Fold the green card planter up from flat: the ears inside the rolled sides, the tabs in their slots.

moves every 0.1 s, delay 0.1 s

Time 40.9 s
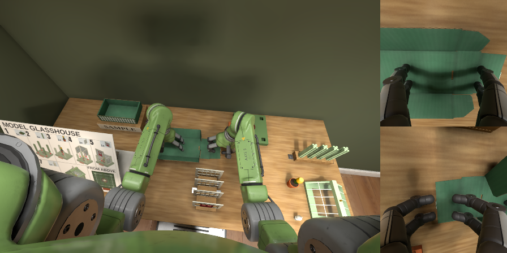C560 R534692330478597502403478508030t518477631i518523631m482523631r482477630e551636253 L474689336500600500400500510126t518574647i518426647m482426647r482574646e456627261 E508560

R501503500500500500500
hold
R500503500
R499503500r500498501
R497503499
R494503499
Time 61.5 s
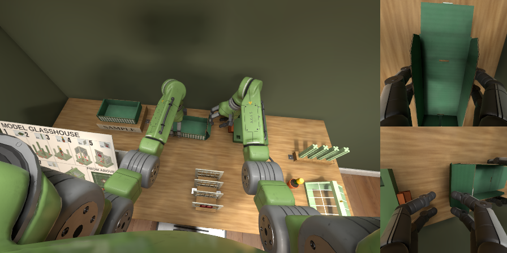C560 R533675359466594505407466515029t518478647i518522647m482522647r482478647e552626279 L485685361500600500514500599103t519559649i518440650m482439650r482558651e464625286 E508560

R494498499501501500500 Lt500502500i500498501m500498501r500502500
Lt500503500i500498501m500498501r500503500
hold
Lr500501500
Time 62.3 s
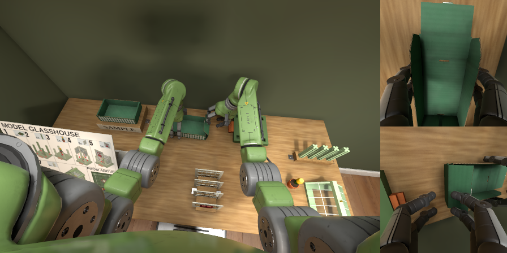C560 R529675360467594507407466515028t518478647i518522646m482522647r482478647e551626278 L485685361500600500514500599120t519569648i518433649m482431649r482567649e463625286 E508560

R481502500512504493500 Lt500503499i500493497m500488494r500509496
R487502498511504493500 Li500497499m500496498r500501500
R494501498 Lm500504503
Lt500499500m500505503r500497502
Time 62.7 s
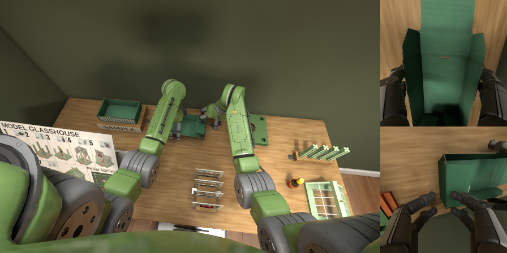C560 R523675361476595522405472516027t518478647i518521646m482522647r482478647e547630272 L486685361500600500514500599126t519575647i518422645m482419643r482578644e464625287 E508560

R500501500501500500500i500502501 L500500500m500506503r500496502
Lt500496501i500506502m500507502
Lt500491503i500514505m500514505r500489504
Lt500486504i500522506m500521506r500481505
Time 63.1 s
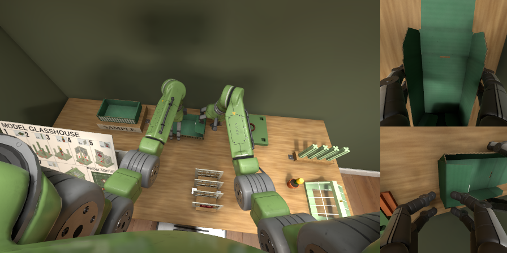C560 R523675361476594523405472516028t518478647i518521646m482522647r482478647e547630271 L485685361500600500514500599126t519572647i518425646m482425645r482574646e464625287 E508560

Ri500502502 Lt500487504r500483504
R500500499 Lt500493501i500509503m500511503r500491503
Ri500504502 Lt500498499i500499500m500501500r500502500
Ri500504501 Lt500502498i500495499m500496499r500506499
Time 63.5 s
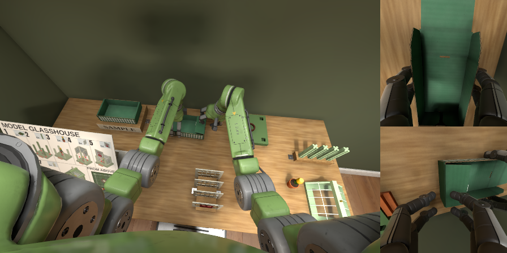C560 R523675361476594523405472516027t518478647i518520647m482522647r482478647e547630271 L485685361500600500514500599104t519561650i518441651m482440650r482559651e464625287 E508560

Li500494498m500495498r500506498
Lt500501498i500498498m500498498r500503498
Ri500504500 Li500499498
hold
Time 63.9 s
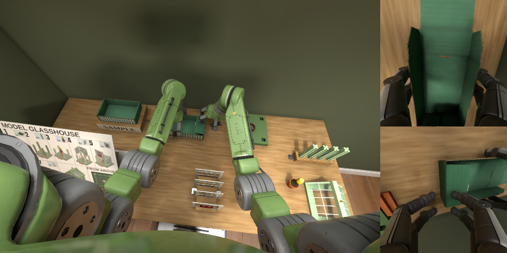C560 R523675361476594523405472516029t518478647i518522647m482522647r482478647e547630271 L485685361500600500514500599110t519562648i518437649m482436648r482565649e464625286 E508560

Lr500501499
Lm500500499
R499500499i500502501 Li500499499m500499499r500501499
R496500499502500499500i500501501 Lr500501499
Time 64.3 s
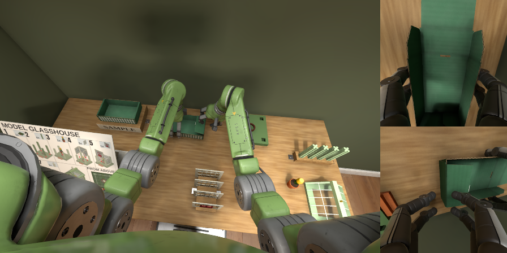C560 R523675361476594523405472516030t518478647i518523647m482522647r482478647e547630271 L485685361500600500514500599110t519562647i518436648m482436647r482565648e464625286 E508560

R492501500504501497500
R490504500507502494500
R490505499509503492500 Lr500501500
R492507497512503490500i500501500
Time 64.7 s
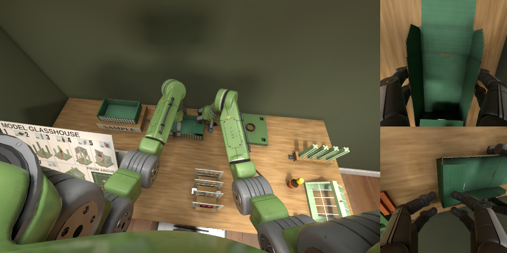C560 R520676361482594530404477516030t518478647i518523647m482522647r482478647e545631268 L485685361500600500514500599111t519562647i518436647m482435647r482566647e464625286 E508560

R495507497514503490500
R498504498510502493500
Ri500499500
hold
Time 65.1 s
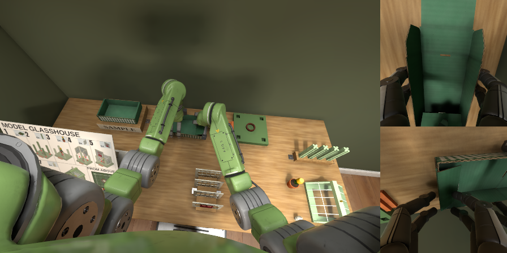C560 R518678361495590544402486517031t518478647i518524647m482522647r482478647e544635261 L485685361500600500514500599112t519563647i518435647m482435647r482567647e464625287 E508560

Ri500498500
R500500499
Ri500498500
hold
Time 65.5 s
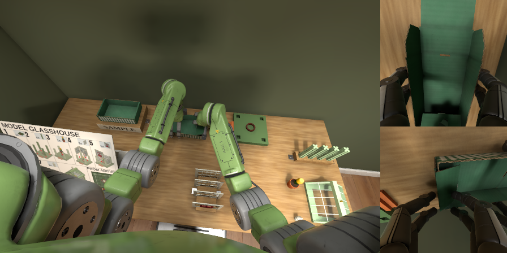C560 R518679361495590544402486517029t518478647i518523647m482522647r482478647e544635260 L485685361500600500514500599112t519563647i518435647m482435647r482567647e464625287 E508560

hold
hold
hold
R499503498507501495500
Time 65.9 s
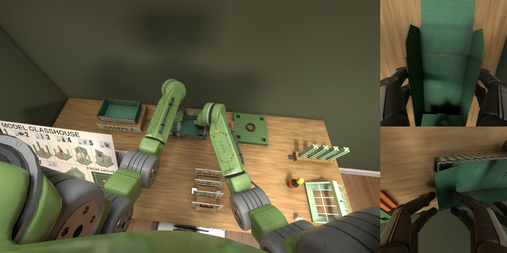C560 R518679361495590544402486517028t518478647i518522647m482522647r482478647e544635260 L485685361500600500514500599112t519563647i518435647m482435647r482567647e464625287 E508560

R497506497514501491500
R498506496516501490500 Lt500501500i500499500m500499500r500501500
R500504496517501490500i500500499 Lt500502500i500498500m500498500r500502500
R500502496517501491500 Lt500503500i500497500m500497500r500503500
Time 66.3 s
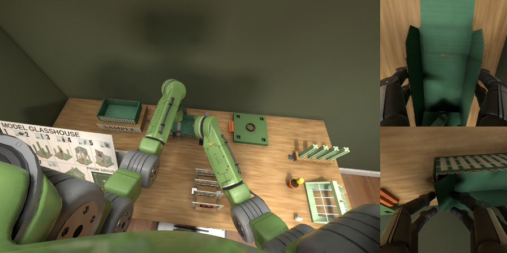C560 R518680361506580560401495516028t518478647i518522647m482522647r482478647e544637253 L485685361500600500514500599113t519564647i518435647m482434647r482568647e464625287 E508560

R500501496517500493500 Lr500501500
R501501497517500496500 Lr500499500
R501501497515500497500 Lr500498500
R501500498510500498500
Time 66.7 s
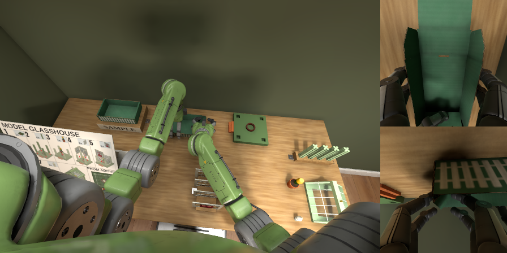C560 R518681360513562577401500517029t518478647i518522646m482522647r482478647e547640245 L485685361500600500514500599119t519567647i518432647m482431646r482568647e464625287 E508560

R500500498
Ri500499501
hold
hold
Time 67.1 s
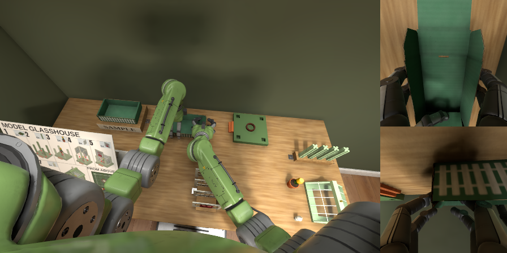C560 R518680360514557581401500516029t518478647i518522646m482522647r482478647e548640242 L485685361500600500514500599119t519567647i518431647m482431646r482568647e464625287 E508560

hold
R501500500
hold
hold
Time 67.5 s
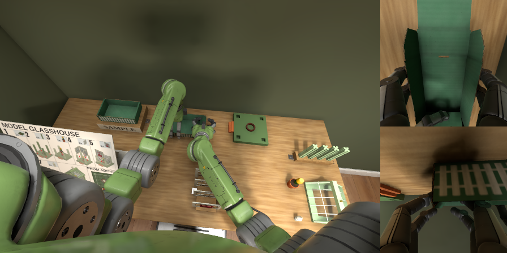C560 R519680360514557581401500516029t518478647i518522647m482522647r482478647e548640242 L485685361500600500514500599119t519567647i518431647m482431646r482568647e464625287 E508560

Li500501501
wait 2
R502500502500497500500i500499499
R504500504500495500500
R503499503 Li500502500
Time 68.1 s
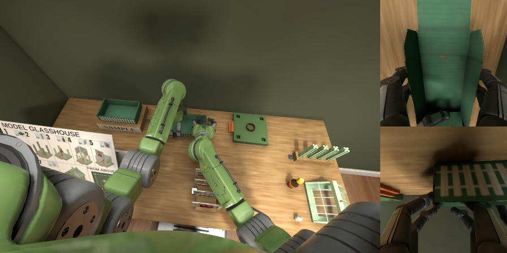C560 R519681361511557581401500514029t518478647i518522647m482522647r482478647e548640242 L486685361500600500514500599120t519567647i518431647m482431646r482568647e464625287 E508560

R501499501
hold
Ri500498500 Lt500499500
Rt500507500i500501500m500505500r500504501 Lr500498500
Rr500508498 Lt500499501r500498501
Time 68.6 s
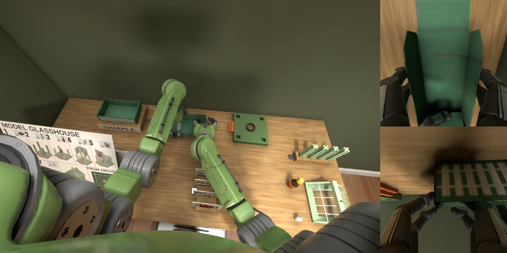C560 R519681361510557581401500512029t518478647i518522646m482522647r482478647e549640242 L486685361500600500514500599118t519566647i518432647m482431646r482568647e464625287 E508560

Rt500507500i500495500m500505500
Rt500508499i500493499m500504500r500508497
Rt500508499r500508497
Rt500509499r500508497
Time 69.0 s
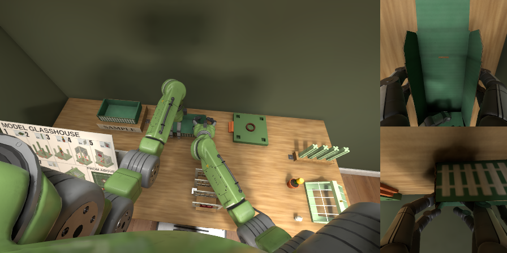C560 R519681361510557581401500512018t518487647i518521647m482528647r482487645e549640242 L485685361500600500514500599118t519566647i518432647m482431646r482568647e464625287 E508560

Rt500509498r500508497
Rt500511497r500507497
Rt501513495r500507497
Rt501513494r500507496 Lt500500499i500500501r500499500
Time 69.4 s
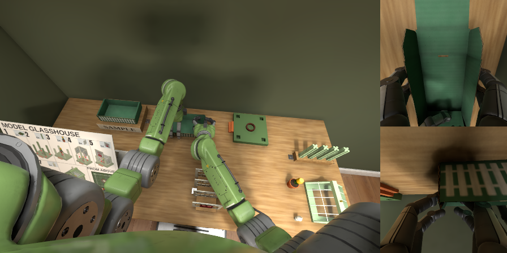C560 R520681361510557581401500512014t518492647i518522647m482529647r482497641e549640242 L485685361500600500513500599118t519566648i518432647m482431646r482567647e464625287 E508560

Rt501512493r500507496
hold
Li500501500
hold
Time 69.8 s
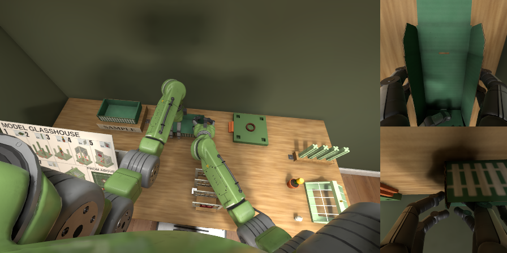C560 R519681361510557581401500512011t519497645i518524647m482529647r482504637e549640242 L485685361500600500513500599119t519566647i518431647m482431646r482567647e464625287 E508560

Rt499498500i500495500r500506496 Li500501500
Rt498496501i500494499
Rt497495501
Ri500495499r500502497
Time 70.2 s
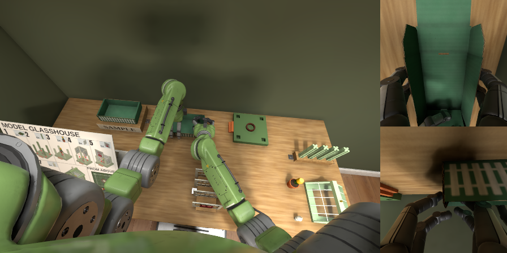C560 R519681361510557581401500512014t518493646i518523647m482529647r482509634e549640242 L486685361500600500514500599118t519566647i518432647m482431646r482567647e464625287 E508560

Rt499501500i500496500
Rt501505500i500496500r500501498
Rt503508499r500501498 Li500500499
Rt504509498r500501498
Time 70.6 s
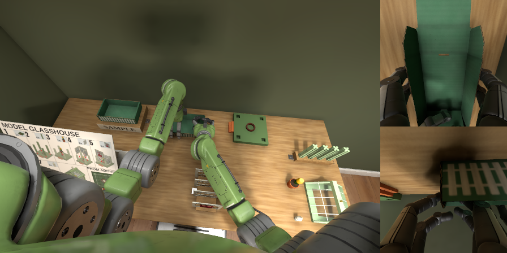C560 R519681361510557581401500512013t517493647i518521648m482529647r482510631e549640242 L485685361500600500514500599118t519566647i518432647m482431646r482567647e464625287 E508560

Rt504510496r500501498
Rt503510494r500501498 Lr500500501
Rt501507495 Lr500501500
Rt498503496i500494500 Lr500499500
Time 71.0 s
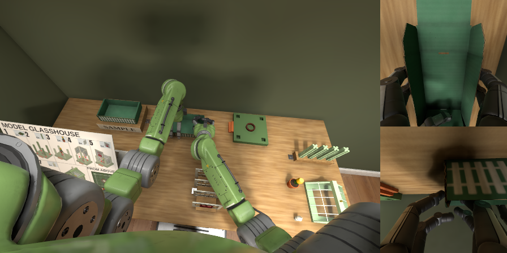C560 R519680361510557581401500512010t521497645i518523648m482529647r482512628e549640242 L485685361500600500513500599118t519566647i518432646m482431646r482568647e464625287 E508560

Lr500499499
Rt497498501i500493499 Li500500501
Rt497498502i500492498
Rt497498502 Lr500501500
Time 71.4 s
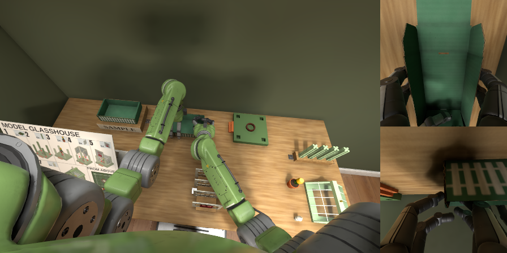C560 R519681361510557581401500512011t518494645i518522649m482529647r482512628e549640242 L485685361500600500514500599118t519566647i518432647m482431646r482567647e464625287 E508560

Rt498501501i500493498 Lt500502500
Rt500503499
Rt503505498i500493498
Rt504507496
Rt504508494
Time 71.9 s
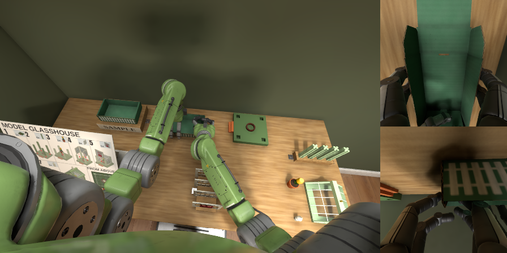C560 R519681361510557581401500512010t518493647i518520648m482529647r482512628e549640242 L485685361500600500514500599120t519568647i518432647m482431646r482568647e464625287 E508560

hold
hold
hold
Rt497501501
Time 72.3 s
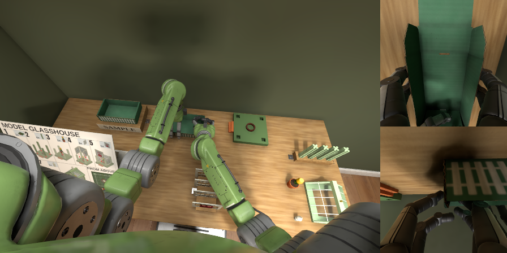C560 R519681361510557581401500512009t521495644i518520648m482529647r482512628e549640242 L485685361500600500514500599120t519568646i518432647m482431646r482568647e464625287 E508560

Rt494502501
Rt493504501
Rt494506499
Rt499508497
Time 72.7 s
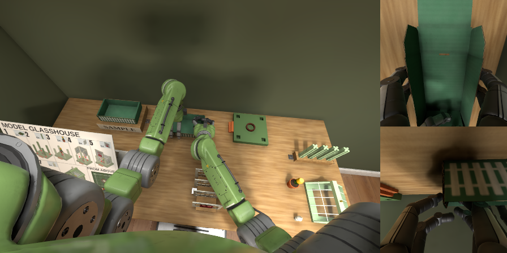C560 R519681361510557581401500512010t515494647i518519648m482529647r482512628e549640242 L485685361500600500514500599120t519568646i518432647m482431646r482568647e464625287 E508560

Rt504508495
hold
hold
hold
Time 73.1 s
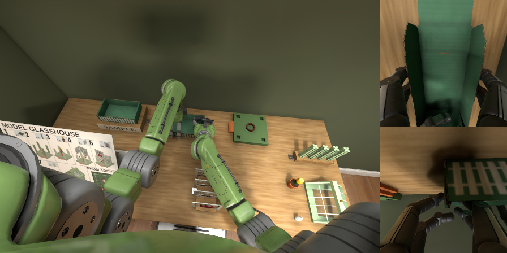C560 R519681361510557581401500512008t517496645i518520648m482529647r482512628e549640242 L485685361500600500514500599120t519568646i518432647m482431646r482568647e464625287 E508560

R500499499
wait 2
Rt502499499i500485495
Rt503499499
Rt503500498
Rt502504497
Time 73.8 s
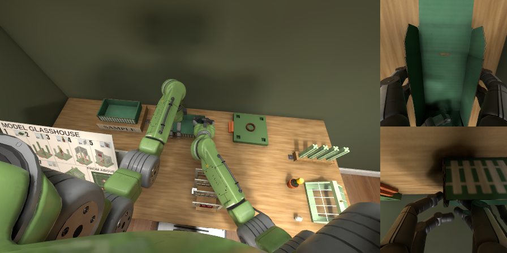C560 R519680361510557581401500512008t519492646i518516647m482529647r482512628e549640242 L485685361500600500514500599120t519568646i518432647m482431646r482568647e464625287 E508560

Rt500508497
R500500499t498512496
Rt497515496
hold
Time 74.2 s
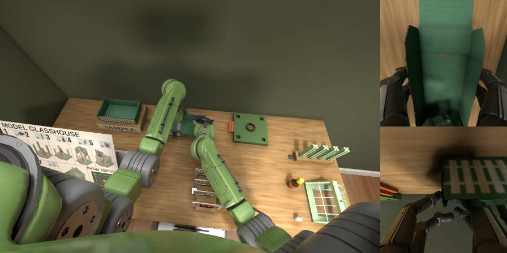C560 R519680361510557581401500512006t519493645i518515647m482529647r482512628e549640242 L485685361500600500514500599120t519568646i518432647m482431646r482568647e464625287 E508560

hold
Rt501499499 Li500500499r500501500
Rt502497498
Rt502497497 Lt500501500
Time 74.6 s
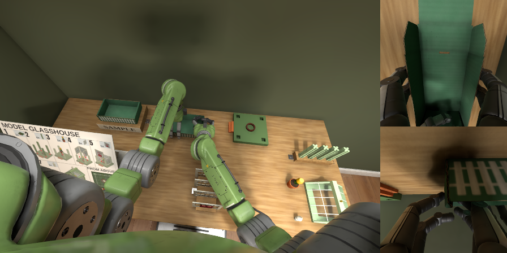C560 R519681361510557581401500512005t518496646i518517647m482529647r482512628e549640242 L485685361500600500514500599120t519568647i518432647m482431646r482568647e464625287 E508560

Rt501501496 Li500499500
Rt500506496i500490496
Rt499508498i500490497r500496505
Rt499511499i500486494
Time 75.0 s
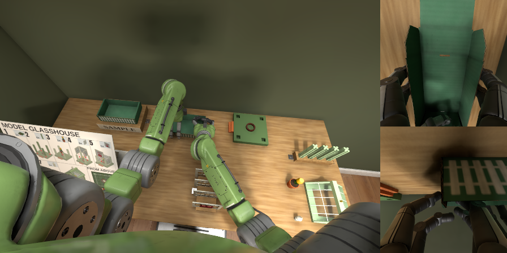C560 R519681361510557581401500512006t519491644i518512646m482529647r482512628e549640242 L485685361500600500514500599122t519569646i518431646m482431646r482569646e464625287 E508560

hold
Ri500485493
hold
Rt500507497
